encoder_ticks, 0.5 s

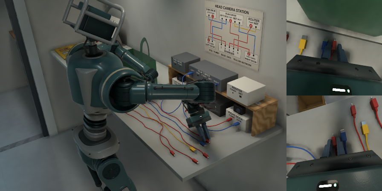R joints 85 32 -120 98 -111 92 -17, 427 -264 18, 0 -57 -82, -100 -1 0, 15. L joints 83 44 -116 101 -118 93 -24, 422 333 18, 0 58 -81, 100 1 0, 19. Torso joints 484. Base. Camera -390 -1240 933, 40 79 -46, 86 -49 -9
3020,2408,683,3163,786,3095,1851,15,2988,2547,723,3196,701,3101,1776,19,484,0,0,2048

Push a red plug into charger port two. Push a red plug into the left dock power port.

3038,2417,690,3191,798,3114,1859,0,2998,2552,726,3214,707,3113,1781,0,484,0,0,2048
